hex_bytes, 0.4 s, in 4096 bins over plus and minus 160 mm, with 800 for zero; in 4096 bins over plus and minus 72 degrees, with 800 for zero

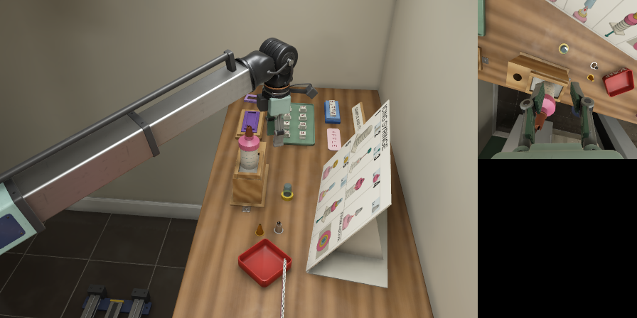R 83 684 974, 0 100 0, 27 0 -96, 44. Camera 895, -1 62 79, 100 2 0

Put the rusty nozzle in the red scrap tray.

5C26AB6868008058218A4
